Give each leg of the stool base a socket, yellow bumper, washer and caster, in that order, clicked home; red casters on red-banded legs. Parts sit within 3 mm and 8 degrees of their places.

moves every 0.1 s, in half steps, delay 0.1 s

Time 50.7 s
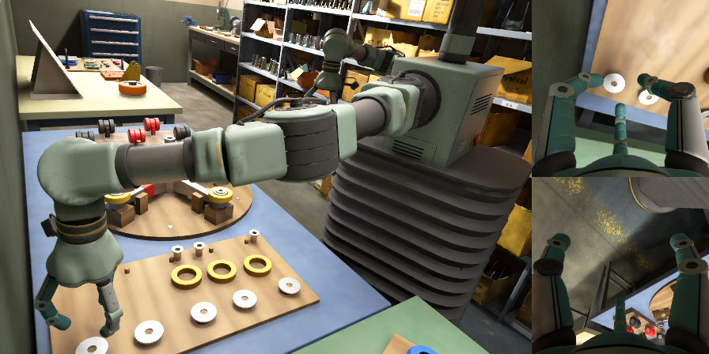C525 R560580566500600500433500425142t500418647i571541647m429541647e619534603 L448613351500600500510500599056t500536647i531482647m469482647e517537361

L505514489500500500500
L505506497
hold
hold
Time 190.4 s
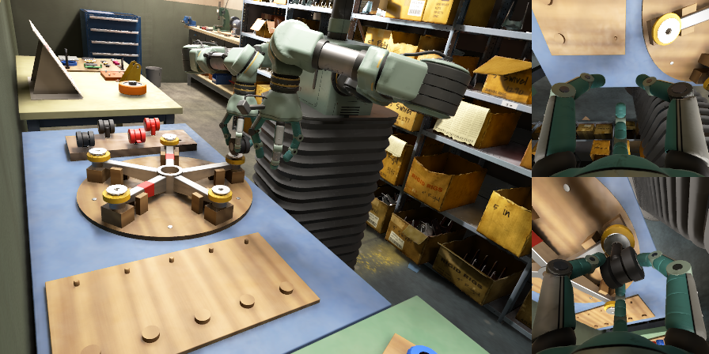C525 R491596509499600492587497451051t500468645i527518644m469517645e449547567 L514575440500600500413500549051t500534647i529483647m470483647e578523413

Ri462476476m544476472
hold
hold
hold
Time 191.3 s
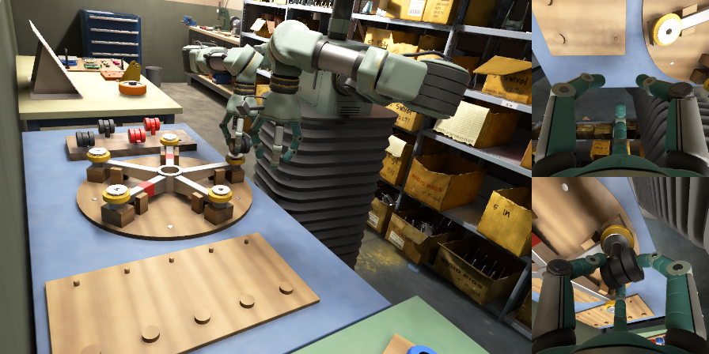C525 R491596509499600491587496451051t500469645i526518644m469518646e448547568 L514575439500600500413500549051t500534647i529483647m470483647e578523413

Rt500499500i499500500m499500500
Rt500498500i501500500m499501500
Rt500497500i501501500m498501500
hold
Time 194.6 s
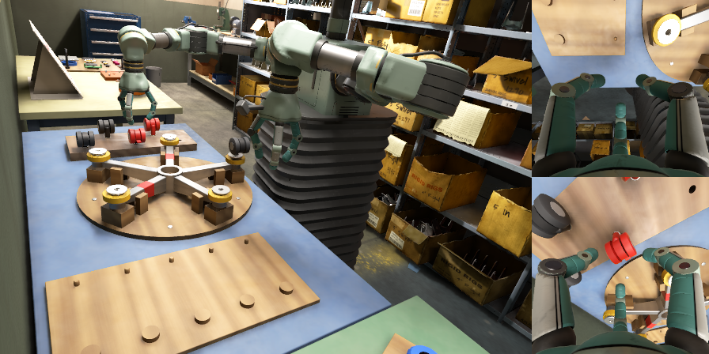C525 R402597550500600500587500450072t500456647i538522646m462522647e441536609 L513575440500600500413500549051t500534647i529483647m470483647e579523413

hold
R501502502
hold
hold
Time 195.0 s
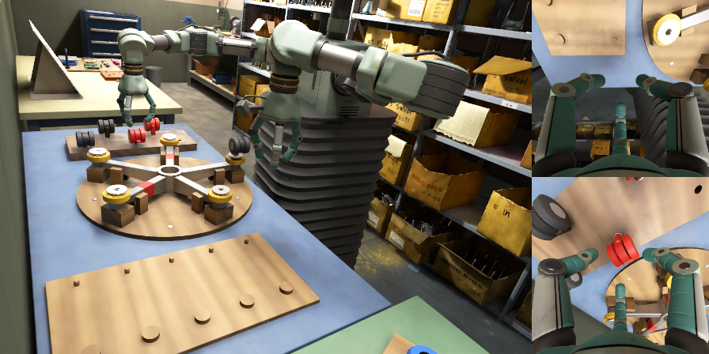C525 R401599550500600500587500450072t500456647i538522646m462522647e441537609 L513575440500600500413500549051t500534647i529483647m470483647e579523413

hold
R502510501
R502522499
R502536499
R502542501
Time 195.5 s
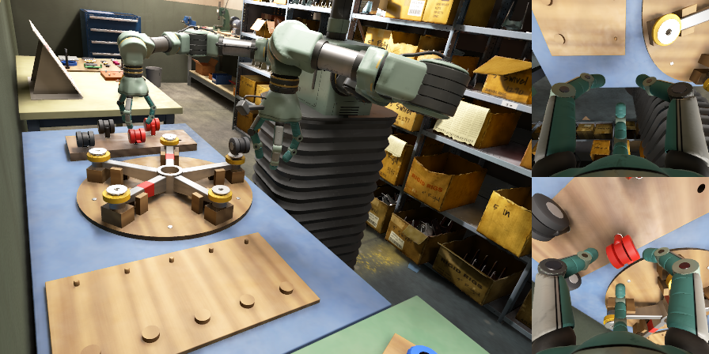C525 R401601550500600500587500450072t500456647i538522646m462522647e441538609 L513575440500600500413500549051t500534647i529483647m470483647e579523413

R503544503
R503544503500500500500t500504500i497498500m504498500
R503536503t500505500i496497500m505497500
R501530502t500505500i496497500
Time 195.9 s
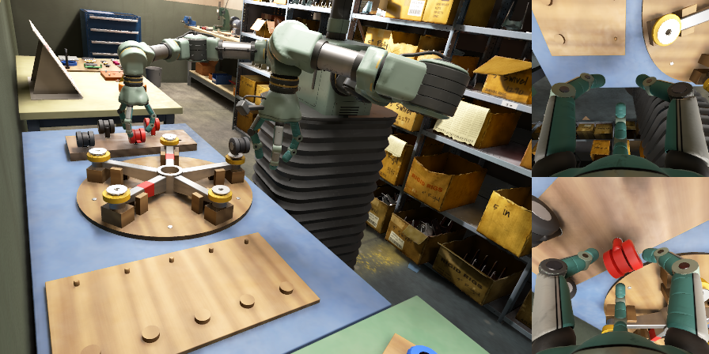C525 R401609550500600500587500450068t500458647i537521646m464521647e441543608 L513575440500600500413500549051t500534647i529483647m470483647e579523413

R501516502t500505500i496497500m505497500
R501508502t500506500i496498500m505497500
Rt500506500i496498500m505497500
Rt500501500i499499500m502499500
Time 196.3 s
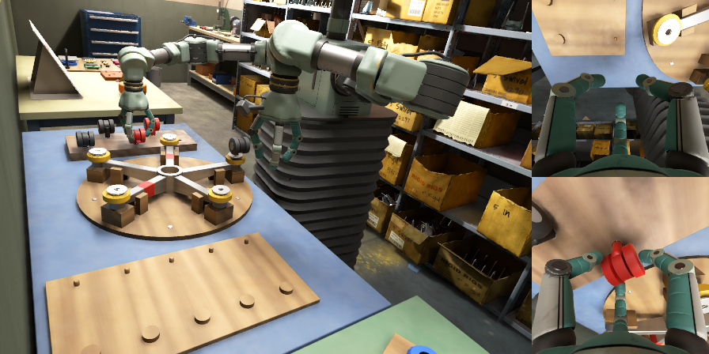C525 R401612550500600500587500450058t500464647i533519647m469518647e441545608 L513575440500600500413500549051t500534647i529483647m470483647e579523413

Rt500512496i485491495m516491494
Rt500523491i471483487m530483485
Rt500531486i463479479m537478477
Ri464480480m536478478
R502494501m535478479
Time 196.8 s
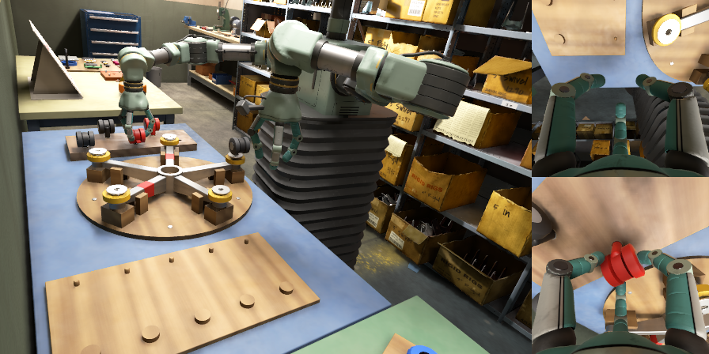C525 R401612550500600500587500450052t500466646i530517646m471518646e441545608 L513575440500600500413500549051t500534647i529483647m470483647e579523413

R502488501
R502470501
R504450501
R511424499500496500500
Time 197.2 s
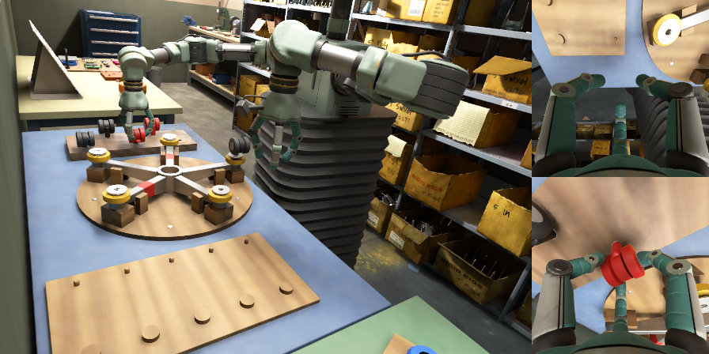C525 R401611550500600500587500450052t500467646i530517646m471518646e441545608 L513575440500600500413500549051t500534647i529483647m470483647e579523413

R519410497500492500500
R526418495501480498500
R529436493499466498500
R529456493499456498500
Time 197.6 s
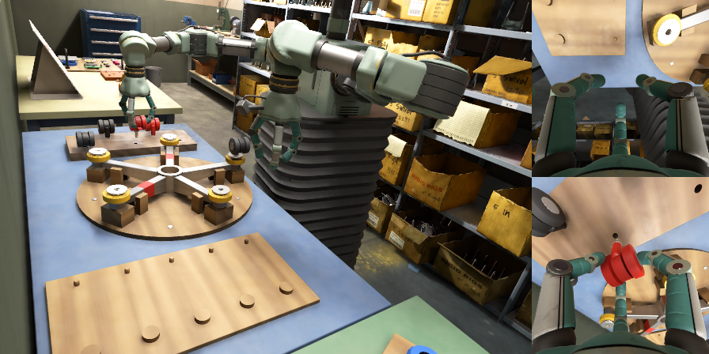C525 R403599549500600500589500454052t500467646i530517646m471518646e441537609 L513575440500600500413500549051t500534647i529483647m470483647e579523413

R529464493499452498500
R531468492499452498500
R533470493499452498500
R536470491499452498500i465481481m535477479
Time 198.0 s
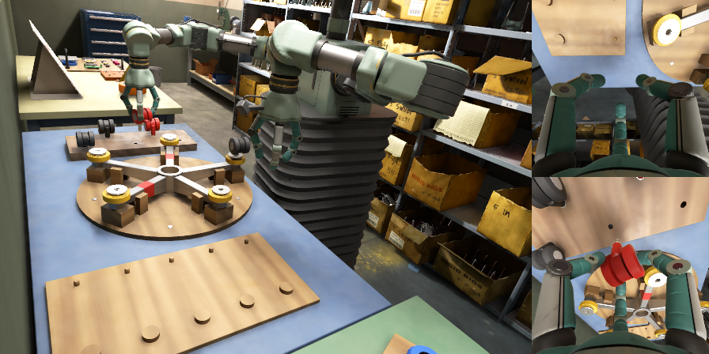C525 R408592547501600500597499478052t500467646i530517646m471518646e441532610 L513575440500600500413500549051t500534647i529483647m470483647e579523413

R536472491501452498500
R536472491500452500500
R536476491501452498500
R538476490499452498500
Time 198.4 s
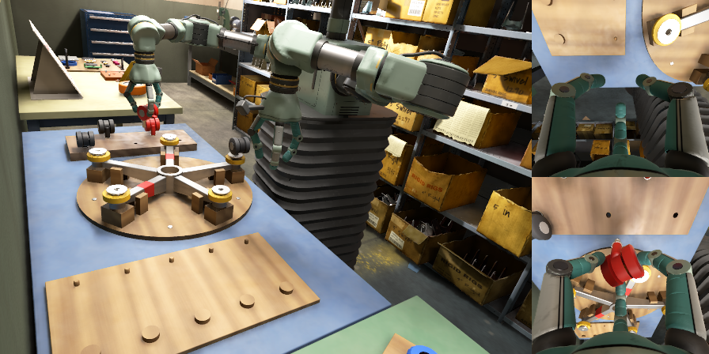C525 R413588545502600500600498505052t500467646i529517646m471517646e441528610 L513575440500600500413500549051t500534647i529483647m470483647e579523413

R538476490499452498500
R538478490499450498500
R538478490499450498500
R538480490499450498500
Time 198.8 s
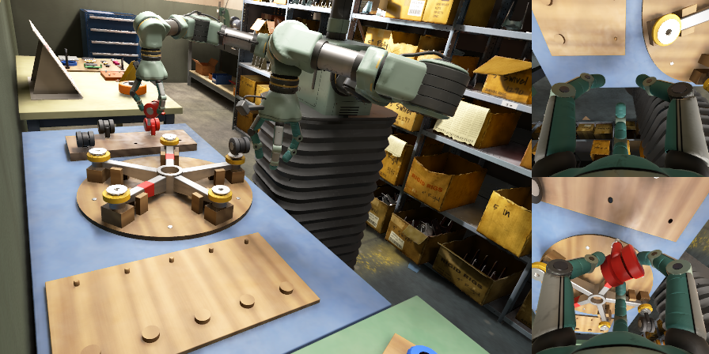C525 R419585543503600501595497532052t500467646i529517646m471517646e441525610 L513575440500600500413500549051t500534647i529483647m470483647e579523413

R540482490499452498500
R540484490498452499500
R541484488498452499500
R541486488498452499500
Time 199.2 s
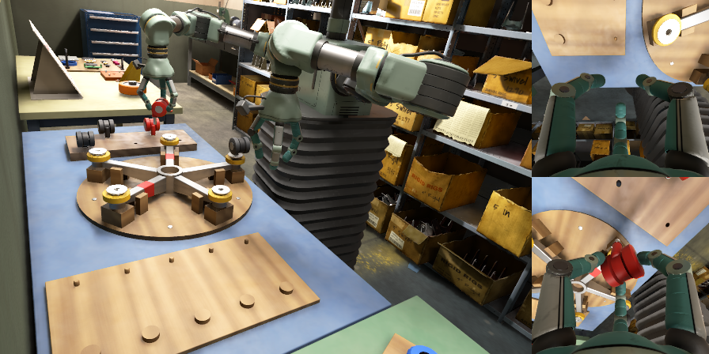C525 R424582542504600501584496554052t500467646i529517646m471517646e442523609 L513575440500600500413500549051t500534647i529483647m470483647e579523413

R543488489501452498500
R543490489501452498500e499498487
R543494489501454498500m534476479e499502483
R543504489499464498500e497508487
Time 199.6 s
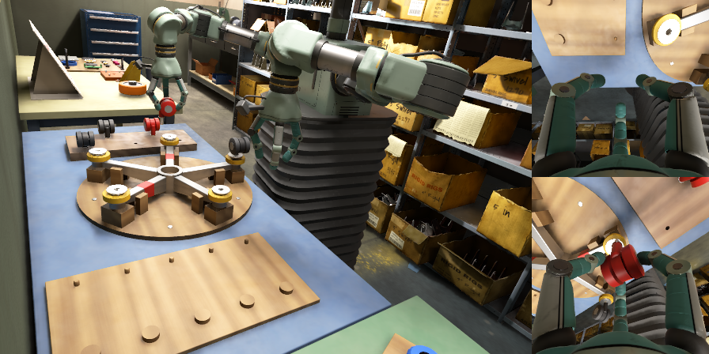C525 R432581539504600502564496577052t500467646i529517646m471517646e442520607 L513575440500600500413500549051t500534647i529483647m470483647e579523413

R540516490499476498500
R529524493
R517524499
hold
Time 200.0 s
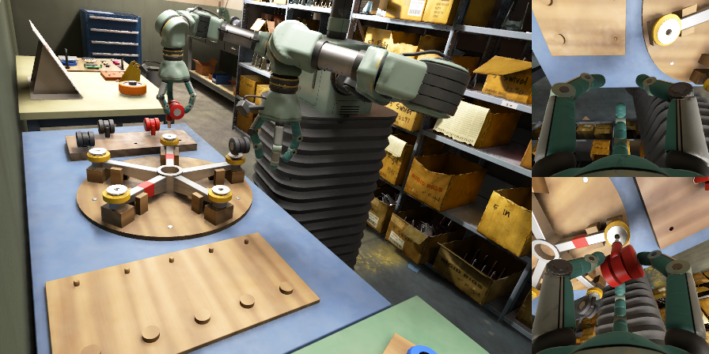C525 R438582537505600502550495587052t500467646i529517646m470517646e442522606 L513575440500600500413500549051t500534647i529483647m470483647e578523413

R503506503
R501500502
hold
hold
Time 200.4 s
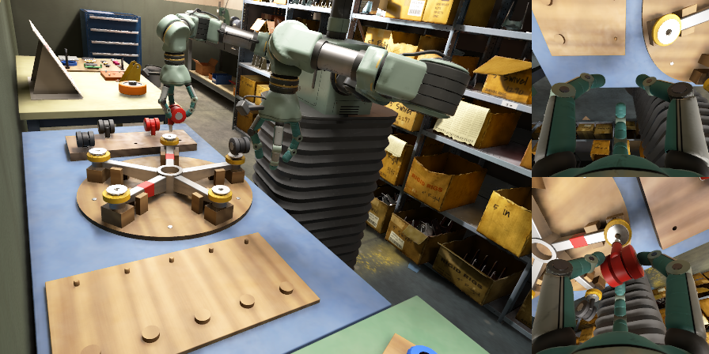C525 R439585537505600502550496587052t500467646i529517646m470517646e441523606 L513575440500600500413500549051t500534647i529483647m470483647e578523413

R501500504499500502500
R498504506498500501500
R496506507495500503500
R496508507
R496510507
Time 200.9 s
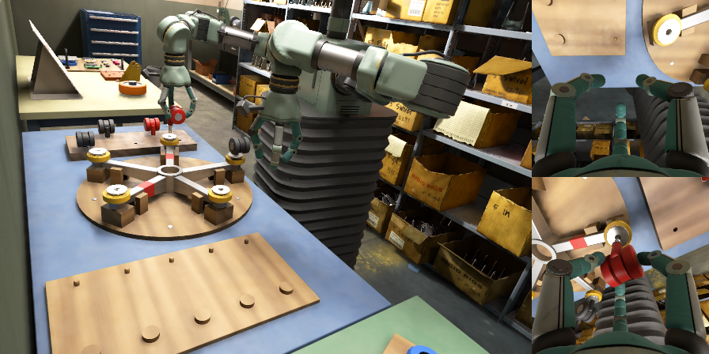C525 R438586537504600501550497587052t500467646i529517646m470517646e441524607 L513575440500600500413500549051t500534647i529483647m470483647e579523413

R499512504
R499512504
R501512502
R501512502
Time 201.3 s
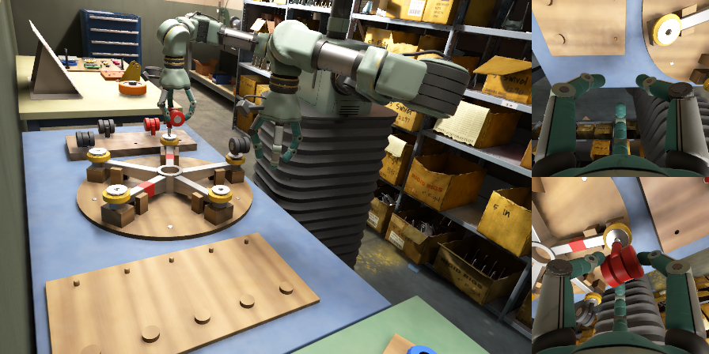C525 R438588537504600500550498587052t500467646i529517646m470517646e441526608 L513575440500600500413500549051t500534647i529483647m470483647e579523413

R503514503i467480481m536478479
R501512502
hold
hold
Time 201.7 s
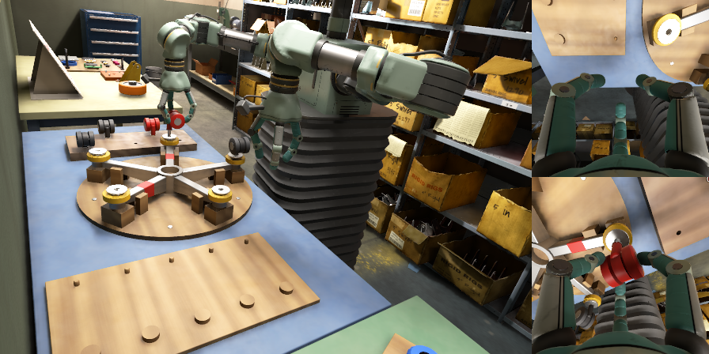C525 R438590537504600500550498587052t500467646i529517645m470517646e441527608 L514575440500600500413500549051t500534647i529483647m470483647e579523413

R499498502
hold
hold
hold
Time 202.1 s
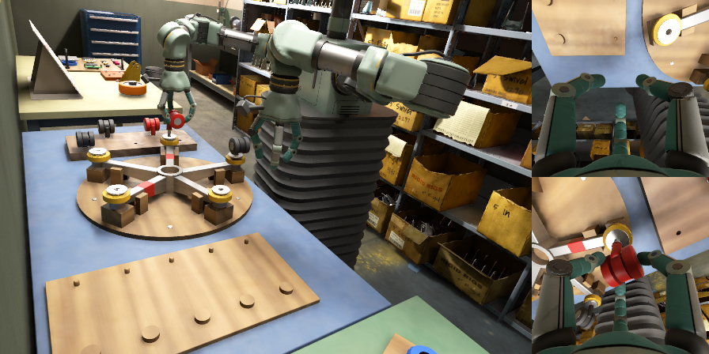C525 R438590537504600500550498587051t500467646i529517645m470517646e441527608 L513575440500600500413500549051t500534647i529483647m470483647e578523413

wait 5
R501496504
R501492504499500498500
R501486504497500497500
hold
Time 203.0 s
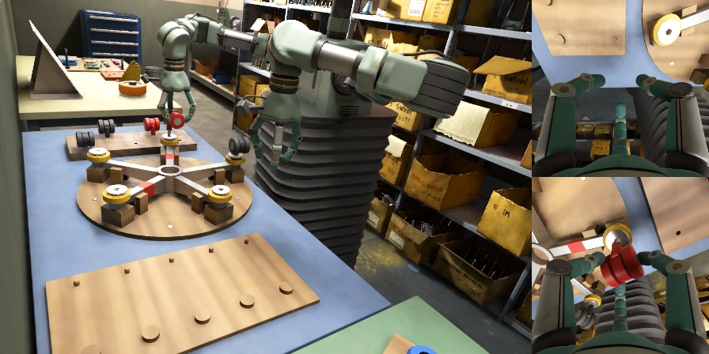C525 R438589537504600500550498587051t500467646i529517645m470517646e441527608 L513575440500600500413500549051t500534647i529483647m470483647e578523413

hold
R501498502
R501504502
R501510502
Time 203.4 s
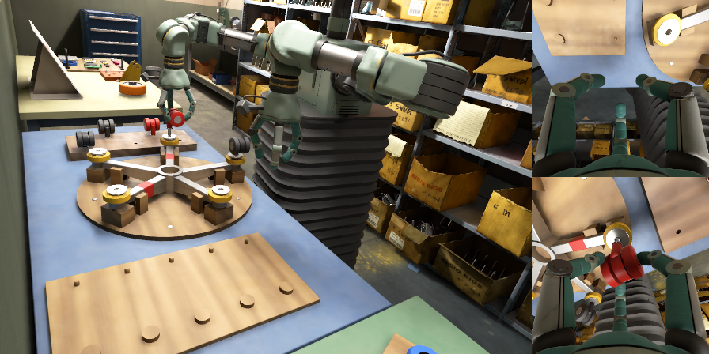C525 R438588538505600499550498587051t500467646i529517645m470517646e441527609 L513575440500600500413500549051t500534647i529483647m470483647e579523413

R501512502
R501512502i468480482m535477478
R501508502
hold
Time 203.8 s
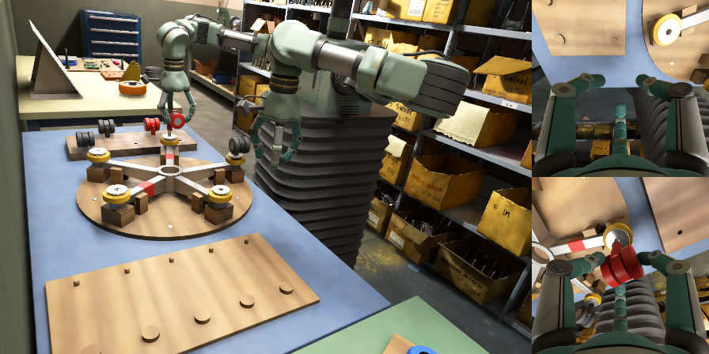C525 R438590537505600499550498587051t500467646i529517645m470517646e441528608 L513575440500600500413500549051t500534647i529483647m470483647e579523413

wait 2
R501498502500500500500
hold
R501504502t499534483i463477476m541474472
R501518502t499535482i461476475m542474470
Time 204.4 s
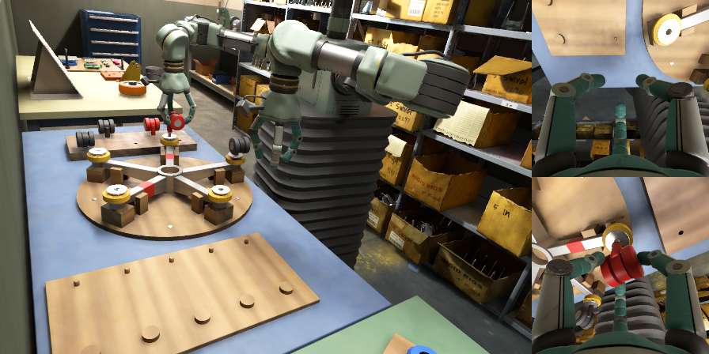C525 R438591538506600499550498587051t500467646i529517645m470517646e441528608 L513575440500600500413500549051t500534647i529483647m470483647e578523413

R499530502m542473470
R499536502501500498500
R498536501
R495538503501500496500
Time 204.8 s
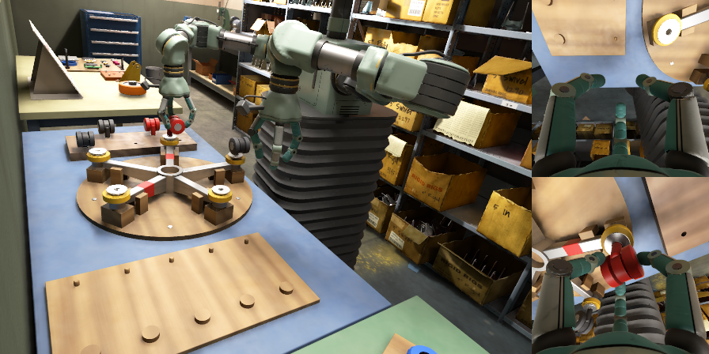C525 R438594538506600499550498587051t500467646i529517645m471517646e441531608 L513575440500600500413500549051t500534647i529483647m470483647e578523413

R495542503i460476474m543475471
hold
hold
hold
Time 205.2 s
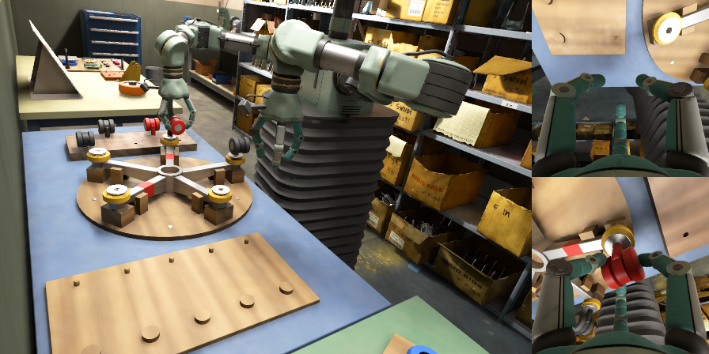C525 R438595537507600499549498587051t500469644i527519644m470519646e441532607 L514575440500600500413500549051t500534647i529483647m470483647e578523413

hold
hold
R498528506
R498518506
R498510506
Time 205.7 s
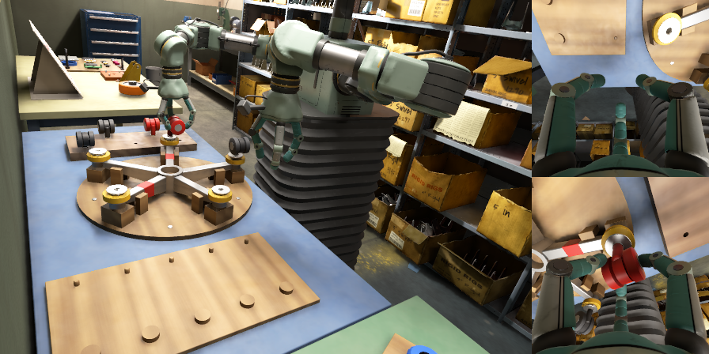C525 R438595537507600499549497587051t500470644i527520644m470520646e441532607 L514575440500600500413500549051t500534647i529483647m470483647e578523413

R498504506t500524490i470479484m535478481
R498502506t500509497i488492496m513492496
Rt500499500i500500501m500501500
Rt500498500i501501500m499501500
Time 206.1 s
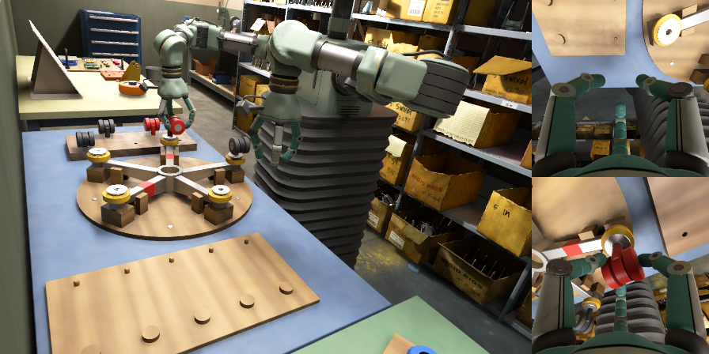C525 R438595537508600500549496587052t500469644i527520645m468520646e441531607 L513575439500600500413500549051t500534647i529483647m470483647e578523413

Rt500497500i503501500m499501500
R501502502500500500500i502501500
hold
hold
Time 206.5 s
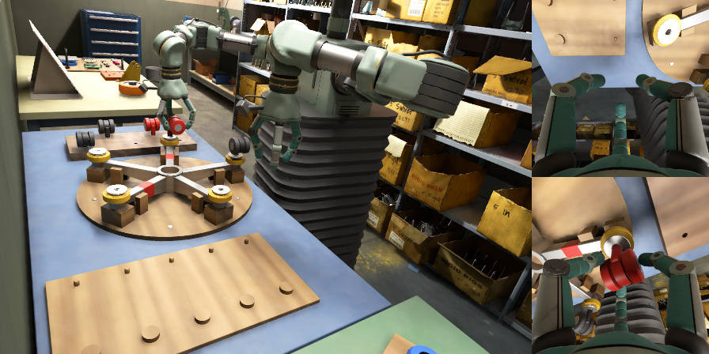C525 R437596537508600500549496587058t500466644i530521645m466522646e441531607 L513575440500600500413500549051t500534647i529483647m470483647e578523413

R501494502
R501482502
R501464502
R501438502
R501420502t500499500i501500500
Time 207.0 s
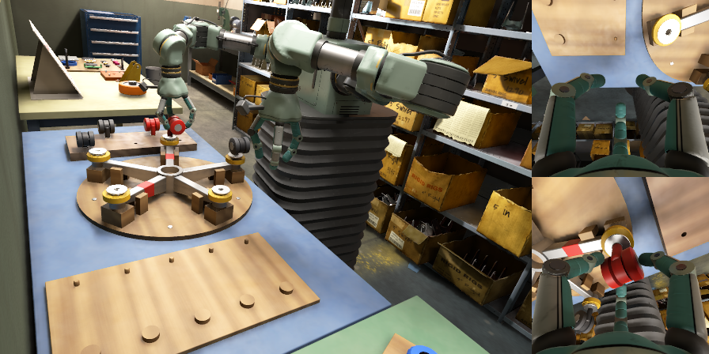C525 R437595537508600500549496587058t500466644i530521645m466522646e441530607 L513575440500600500413500549051t500534647i529483647m470483647e578523413

R503420503t500497501i503500501m500499500
R503430503t500495501i504499501m499499500
R501456502t500496501i504499501
R501476502t500497501
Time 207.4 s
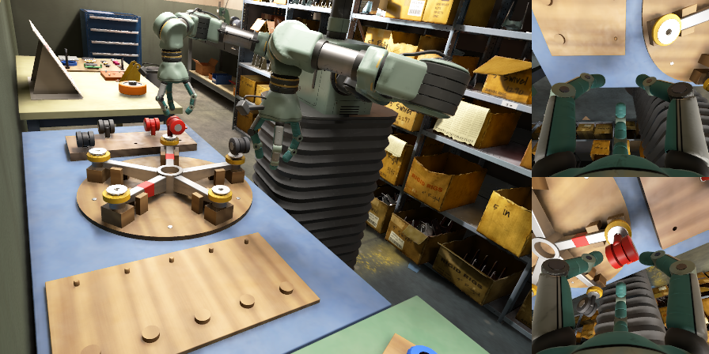C525 R437582537508600500549496587061t500463645i532521646m466521646e442522608 L514575440500600500413500549051t500534647i529483647m470483647e579523413

Rt500498501i502500501
hold
hold
B500500502
B500501510
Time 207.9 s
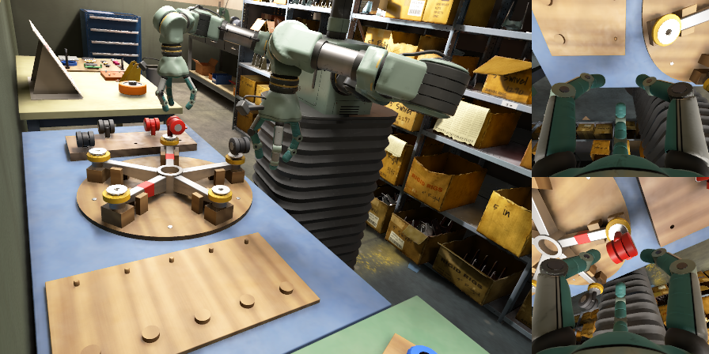C525 R437579537508600500549496587065t500460646i535520647m465520646e442521607 L513575440500600500413500549051t500534647i529483647m470483647e578523413

B501501521
B501502532
R502498501 B501503542
B501504552
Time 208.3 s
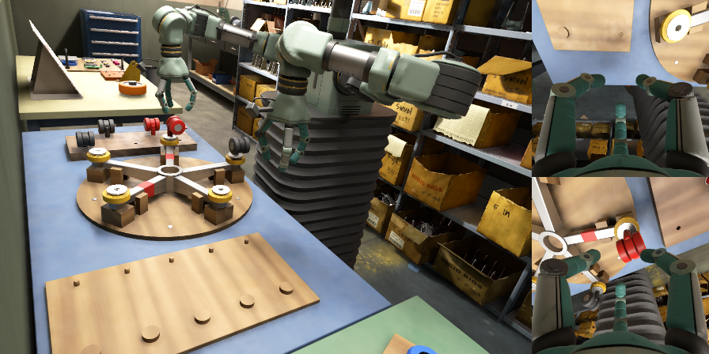C525 R438579531508600500545496589065t500460646i535520647m465520646e439521601 L519575437500600500411500545051t500534647i529483647m470483647e586523414

B502505562
B502505570
B502506576
B502506580
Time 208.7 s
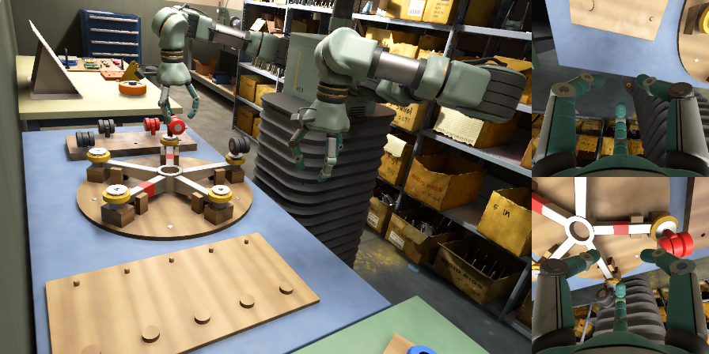C525 R445579509508600502530496595065t500460646i535520647m465520646e434521578 L540575429500600500404500529051t500534647i529483647m470483647e609523418

B502506583
B502506585
B502506586
B502506584
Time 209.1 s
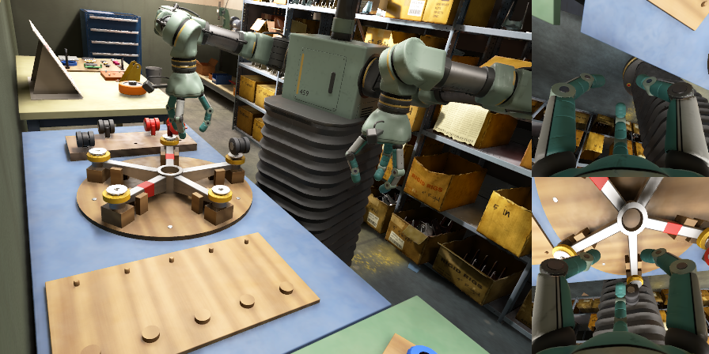C525 R460579480507600504507496600065t500460646i535520647m465520646e433521545 L571575425500600500400500506051t500534647i529483647m470483647e641523430

B502506581
B502505577
B502505571
B502504564
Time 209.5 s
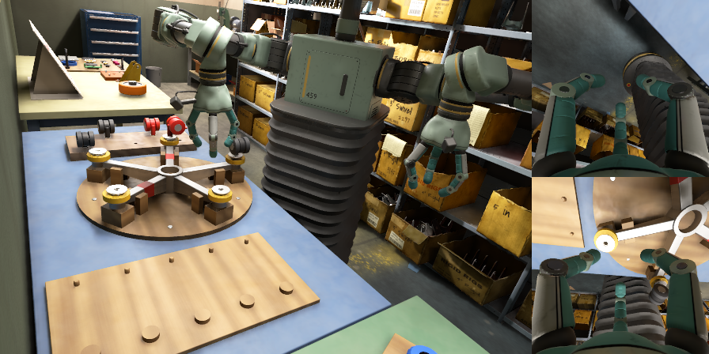C525 R480579456506600505484496599065t500460646i535520647m465520646e440521514 L601575428500600500401500483051t500534647i529483647m470483647e668523449

B501504555
B501503546
B501503535
B501502524
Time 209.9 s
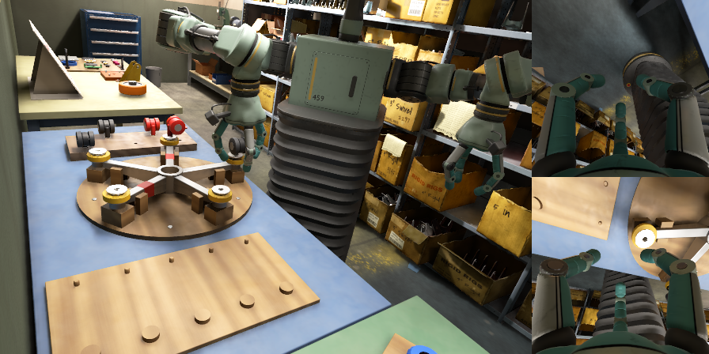C525 R498579443505600506468496595065t500460646i535520647m465520646e448521493 L621575434500600500405500468051t500534647i529483647m470483647e684523465

B500501513
hold
hold
hold
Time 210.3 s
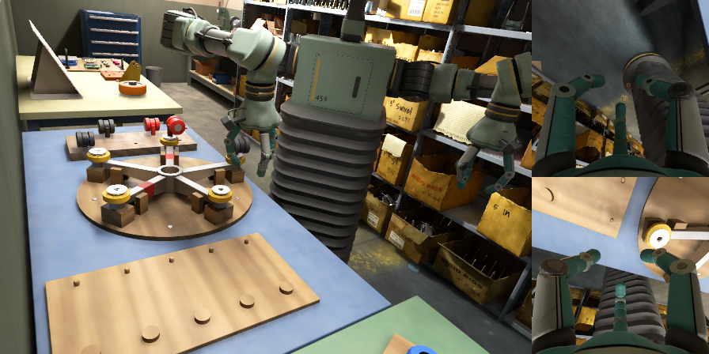C525 R503579439505600506464496593065t500460646i535520647m465520646e452521487 L627575437500600500407500463051t500534647i529483647m470483647e689523471

hold
hold
R488498520500498500500t500496500i503502500m496502500
R472500540500494500500
